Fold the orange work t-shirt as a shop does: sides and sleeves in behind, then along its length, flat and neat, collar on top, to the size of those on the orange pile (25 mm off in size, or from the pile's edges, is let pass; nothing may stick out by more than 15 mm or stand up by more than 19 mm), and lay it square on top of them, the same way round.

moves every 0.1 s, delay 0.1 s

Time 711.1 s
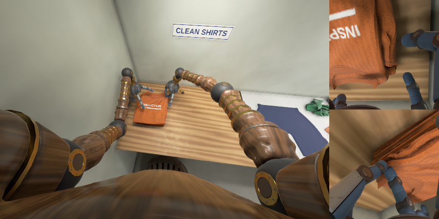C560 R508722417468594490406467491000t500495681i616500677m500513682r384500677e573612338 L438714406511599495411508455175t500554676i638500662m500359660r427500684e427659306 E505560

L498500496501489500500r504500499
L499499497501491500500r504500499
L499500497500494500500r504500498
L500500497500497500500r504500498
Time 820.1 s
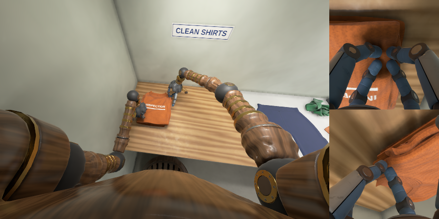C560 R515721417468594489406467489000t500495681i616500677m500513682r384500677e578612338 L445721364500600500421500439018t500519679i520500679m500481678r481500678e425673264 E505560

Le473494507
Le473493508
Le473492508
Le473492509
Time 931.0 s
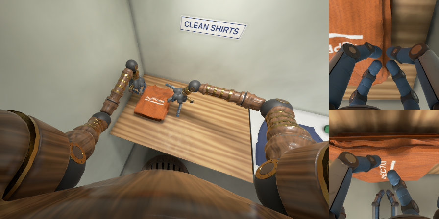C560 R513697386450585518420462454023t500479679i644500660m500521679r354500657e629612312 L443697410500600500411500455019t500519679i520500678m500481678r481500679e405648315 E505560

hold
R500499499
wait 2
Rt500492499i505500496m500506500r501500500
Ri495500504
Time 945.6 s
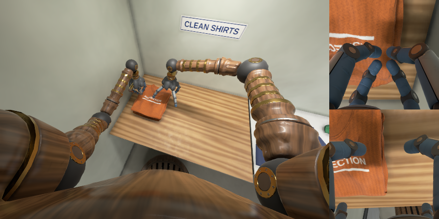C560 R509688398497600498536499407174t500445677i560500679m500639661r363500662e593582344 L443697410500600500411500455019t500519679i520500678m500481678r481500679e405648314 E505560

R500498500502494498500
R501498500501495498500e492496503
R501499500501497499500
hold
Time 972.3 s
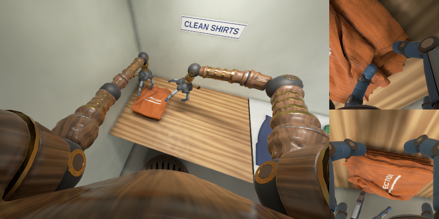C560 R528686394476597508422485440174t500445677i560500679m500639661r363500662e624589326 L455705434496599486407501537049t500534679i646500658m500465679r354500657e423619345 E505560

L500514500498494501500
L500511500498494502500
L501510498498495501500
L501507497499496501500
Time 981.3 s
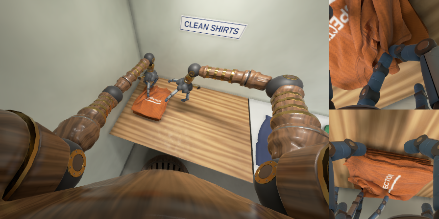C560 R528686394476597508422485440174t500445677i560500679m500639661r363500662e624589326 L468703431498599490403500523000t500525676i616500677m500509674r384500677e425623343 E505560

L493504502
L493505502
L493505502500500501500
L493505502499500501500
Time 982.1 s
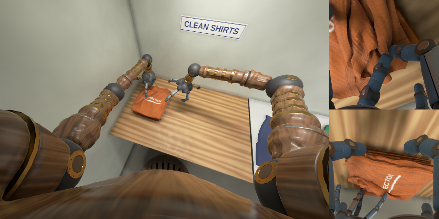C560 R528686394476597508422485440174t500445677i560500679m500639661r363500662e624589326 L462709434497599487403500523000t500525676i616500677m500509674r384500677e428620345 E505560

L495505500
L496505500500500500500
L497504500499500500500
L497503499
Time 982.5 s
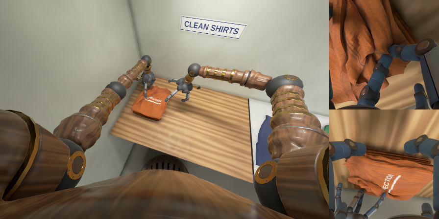C560 R528686394476597508422485440174t500445677i560500679m500639661r363500662e624589326 L461712434497599485403500523000t500525676i616500677m500509674r384500677e431619347 E505560

L498503498
L498503497500500501500
hold
hold
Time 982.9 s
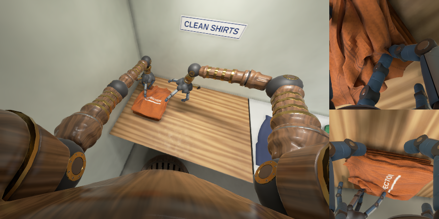C560 R528686394476597508422485440174t500445677i560500679m500639661r363500662e624589326 L460713435496599484403500523000t500525676i616500677m500509674r384500677e434617348 E505560

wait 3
L499498497
hold
L499499497
hold
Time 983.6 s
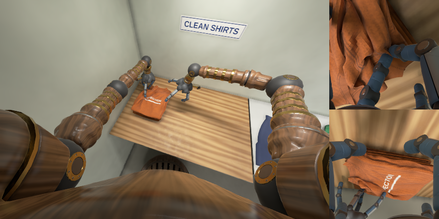C560 R528686394476597508422485440174t500445677i560500679m500639661r363500662e624589326 L460713435496599484403500523000t500525676i616500677m500509674r384500677e434617348 E505560

hold
L495496499t500483491i503500499m500520484r497500499
L491495500t500488496i514500492m500501496r486500492
L492496499t500493501i517500490m500480503r478500487
Lt500496502i521500487m500473504
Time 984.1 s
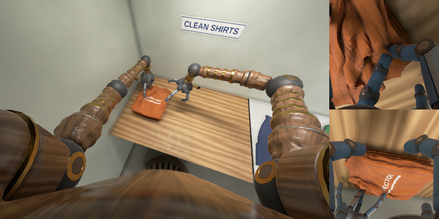C560 R528686394476597508422485440174t500445677i560500679m500639661r363500662e624589326 L458713435496599485403500523000t500524676i620500675m500507675r379500675e433617348 E505560

Lt500499503i519500486m499473504r484500488
Lm499484503r490500491
Lm500495501r493500494
Li503500497m500501500
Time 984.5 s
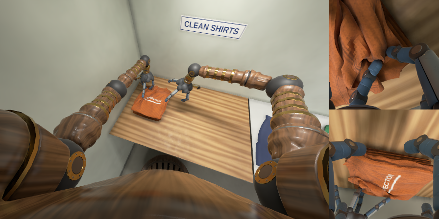C560 R528686394476597508422485440174t500445677i560500679m500639661r363500662e624589326 L457712435496599485403500523021t500520679i642500661m500479679r357500660e432617348 E505560

Lt500500499i503500497
Li503500497
Li506500495
hold
Li505500496
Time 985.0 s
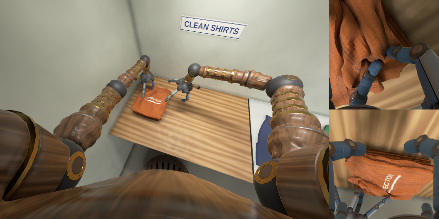C560 R528686394476597508422485440174t500445677i560500679m500639661r363500662e624589326 L457712435496599485403500523020t500519678i640500663m500480679r354500657e432617348 E505560

L499494498i503500497
L499489498
L499485497
L499483497
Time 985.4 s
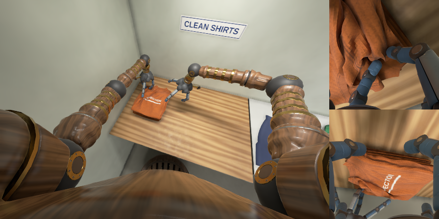C560 R528686394476597508422485440174t500445677i560500679m500639661r363500662e624589326 L457710435496599485403500523020t500519678i645500658m500480679r354500657e431617347 E505560

L497481498
L498481499
L499484498
L499488498
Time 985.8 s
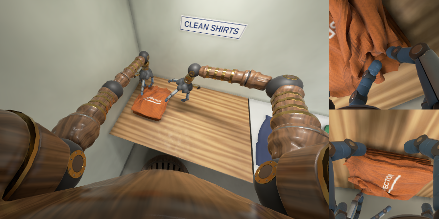C560 R528686394476597508422485440174t500445677i560500679m500639661r363500662e624589326 L457703435496599485403500523020t500520678i646500657m500480679r354500657e427617347 E505560

L499493498
L499497498
hold
hold
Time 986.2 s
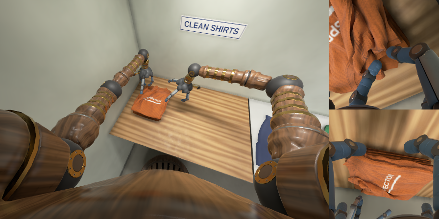C560 R528686394476597508422485440174t500445677i560500679m500639661r363500662e624589326 L456700435496599485403500523020t500520678i646500657m500480679r354500657e425617347 E505560

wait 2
L498497497501498500500t500506500m500495500
L497495495501497500500t500512500m500489500
L495495493502495500500t500516500m500484500
L494494492502494500500t500514500m500484500e488504495
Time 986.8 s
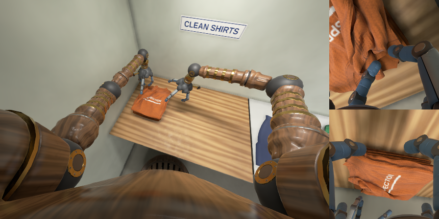C560 R528686394476597508422485440174t500445677i560500679m500639661r363500662e624589326 L456699435496599485402499521030t500526678i646500657m500476678r354500657e423618346 E505560

Re497500502 L493493490503493499500
L492493489503492499500
L490494487503491500500
L490493485503491500500
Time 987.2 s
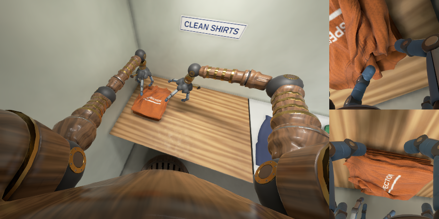C560 R528686394476597508422485440174t500445677i560500679m500639661r363500662e624589326 L453697431498599490401499510059t500539678i646500657m500461678r354500657e415623341 E505560

L490494484503491500500
L490495482502490500500
L489496482502491500500
L490496483503492500500
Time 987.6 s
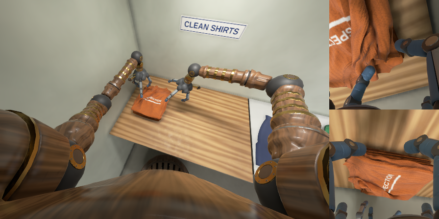C560 R528686394476597508422485440174t500445677i560500679m500639661r363500662e624589326 L448694425499600495400499495060t500539678i646500657m500460678r354500657e407631333 E505560

L491497484503493500500
L492498485502494500500
L493498487501495500500
L495499490500496500500
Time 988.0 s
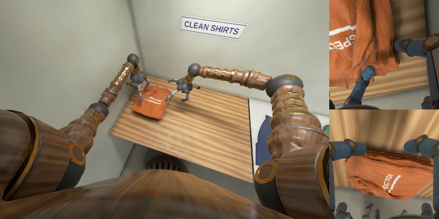C560 R528686394476597508422485440174t500445677i560500679m500639661r363500662e624589326 L444693419500600499401500484060t500539678i646500657m500460678r354500657e403638324 E505560

L498499494500497500500
hold
hold
hold
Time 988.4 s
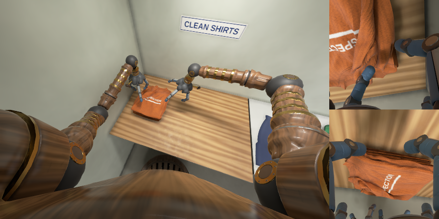C560 R528686395476597508422485440174t500445677i560500679m500639661r363500662e624589326 L443693416500600500402500479060t500539678i646500657m500460678r354500657e402641321 E505560

hold
hold
L500499500
hold
hold
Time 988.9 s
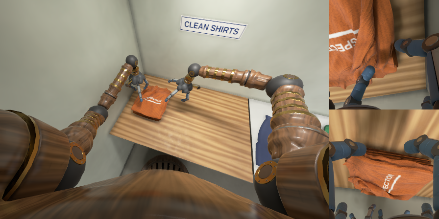C560 R528686394476597508422485440174t500445677i560500679m500639661r363500662e624589326 L443693417500600500402500480060t500539678i646500657m500460678r354500657e402640322 E505560

L500500499
hold
hold
R500499500 L500499500 B499500500
R501499503 L500499503 B496500500
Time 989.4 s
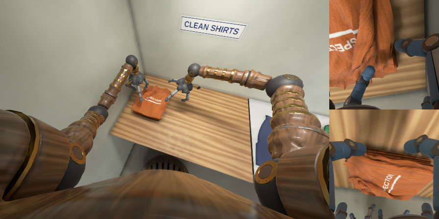C560 R528686394476597508422485440174t500445677i560500679m500639661r363500662e624589326 L443693417500600500402500480060t500539678i646500657m500460678r354500657e402640322 E505560

R501499505 L501499505 B494500500
R500498506 L501498506 B491500500
R500498508 L501498508 B489500500
R501499511 L501498510 B488500500
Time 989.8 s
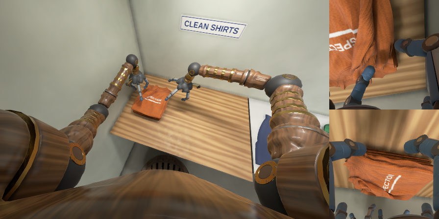C560 R529686397476597507422485440174t500445677i560500679m500639661r363500662e623589326 L443693419500600499402500480060t500539678i646500657m500460678r354500657e403639323 E505560

R501499512e491500506 L501498512 B487500500
R502500514e491500506 L502500514 B485500500
R502500514e490502506 L502499514 B485500500
R501499512e490502506 L502498513 B485500500
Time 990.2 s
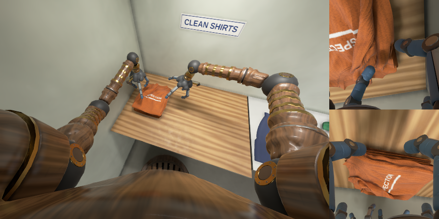C560 R529686403476597507422485440174t500445677i560500679m500639661r363500662e620589329 L444693425500600499402500480060t500539678i646500657m500460678r354500657e405635328 E505560

R501498512e490501506 L501499512 B486500500
R502499512 L501499512 B487500500
R501499511 L501499511 B488500500
R501500510 L501499509 B489500500
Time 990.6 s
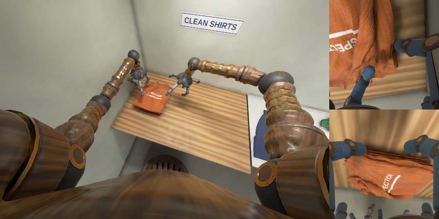C560 R530686409476597508422485440174t500445677i560500679m500639661r363500662e617589331 L444693431500600499402500480060t500539678i646500657m500460678r354500657e407630334 E505560

R501499507 L501498507 B491500500
R501499504 L500499504 B494500500
R500499502 L501499502 B496500500
hold
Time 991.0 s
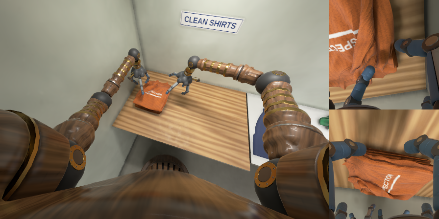C560 R530686413476597508422485440174t500445677i560500679m500639661r363500662e615590332 L445693435500600500402500480060t500539678i646500657m500460678r354500657e409628336 E505560

hold
R500500498 Lt500502500m500499500
R498503497500501501500 L500499498500501499500t500507500m500493500
R496506495500501502500 L501499496t500513500m500488500
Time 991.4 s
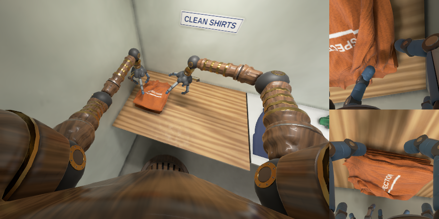C560 R530686413476597508422485440174t500445677i560500679m500639661r363500662e615590332 L445693435500600500402500480061t500540678i646500657m500460678r354500657e410627336 E505560

R495510494500501502500 L501499495500502499500t500516500m500484500
R494512494500502503500 L501499496500503498500t500517500m500482500
R493515493500503503500 L501499496500503498500t500517500m500482500
R492516492501503503500 L502500495500503498500m500487500
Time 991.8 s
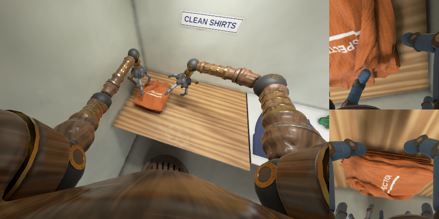C560 R527691411472596508421482441174t500445677i560500679m500639661r363500662e615594331 L445693434502600499402502483095t500558679i646500657m500443679r354500657e409628335 E505560

R491516492501502504500 L502500494500503497500
R490517492500503505500e496516496 L502499494500503497500
R490517493500504505500e496514496 L502499494500504497500
R489517493501503505500 L503500494500504496500
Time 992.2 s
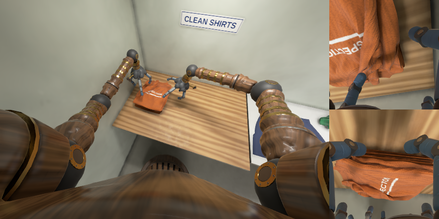C560 R523698408467594509420478445174t500445677i560500679m500639661r363500662e615600328 L446693432506600499401506487119t500569679i646500657m500431679r354500657e407630334 E505560

R489516494501503505500 L502500494500504496500
R488515494500504505500 L502500494500504496500
R488513494500504505500 L503500494500505496500
R488513495501503505500 L503500493500505496500
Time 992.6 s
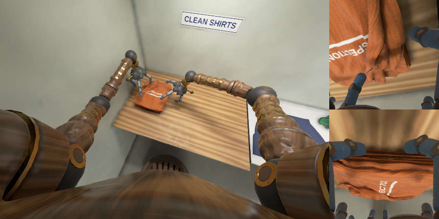C560 R518706406461591512419472449174t500445677i560500679m500639661r363500662e614607326 L447694430512599499401512494119t500569679i646500657m500431679r354500657e406632332 E505560

R489511496501503505500 L503499493501505496500
R490508497500503504500 L502499494501504497500
R494504498 L501499496500502498500
hold
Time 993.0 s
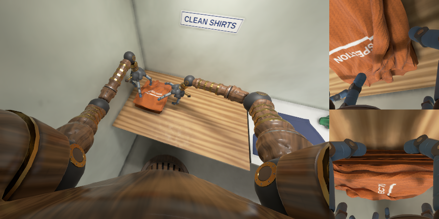C560 R513711405455588514419466453174t500445677i560500679m500639661r363500662e612614323 L449694428517599499401517501119t500569679i646500657m500431679r354500657e405634329 E505560

hold
hold
hold
R500499498 L500499498
L501499498
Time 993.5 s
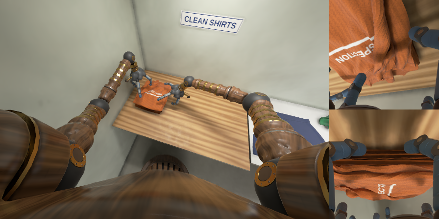C560 R512711405455588514418466453174t500445677i560500679m500639661r363500662e612614323 L449694428518598498402518502119t500569679i646500657m500431679r354500657e405634329 E505560

L501499498
hold
hold
R496502499500501502500 L501499496500503498500
R493505499501502504500 L502500494500505497500
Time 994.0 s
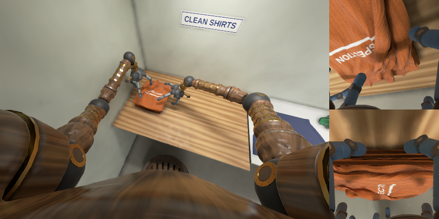C560 R512711405455588514418466453174t500445677i560500679m500639661r363500662e612614323 L449694428518598498402518502119t500569679i646500657m500431679r354500657e405634329 E505560

R492505498501503504500 L503500493500505496500
R493503498500502503500 L503499493500504496500
R494502499500502502500e494503502 L503499494500504497500
R495502499500502502500 L503500494500504497500
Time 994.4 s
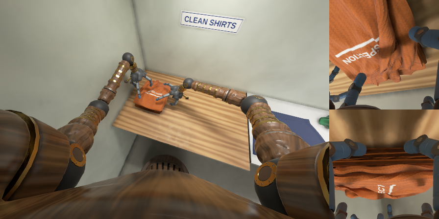C560 R509713405451586516419462456174t500445677i560500679m500639661r363500662e611618321 L450694425523597497403523509119t500569679i646500657m500431679r354500657e404636327 E505560

R495501500 L502500494500504497500
R494500500 L501500495500504497500
R491499501 L502500495500504497500
R490500502 L502500495500503497500
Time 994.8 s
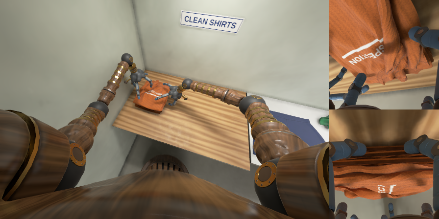C560 R506714405450585516419460457174t500445677i560500679m500639661r363500662e609619322 L451694423527596495405528515119t500569679i646500657m500431679r354500657e403636326 E505560

R489500503 L502499495500502498500
R489500502 L502499496500502498500
R491500502 L502499496500502498500
R494499501 L502499496500502498500
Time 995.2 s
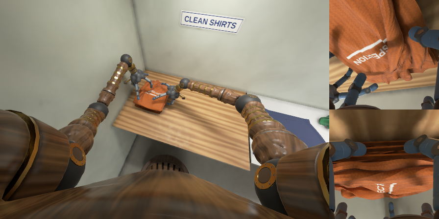C560 R501715407450585516419460457174t500445677i560500679m500639661r363500662e605619324 L452694422530595494407531519119t500569679i646500657m500431679r354500657e403637325 E505560

R497498500
hold
L500499499
hold
hold
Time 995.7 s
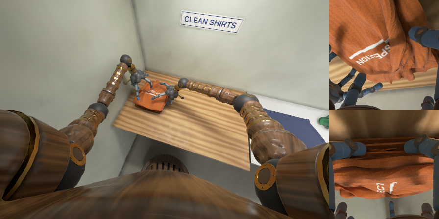C560 R499715408450585516419460457174t500445677i560500679m500639661r363500662e603619325 L452694421532594493408533520119t500569679i646500657m500431679r354500657e403638325 E505560

L500501498
L500504497
L500508497
L499510496
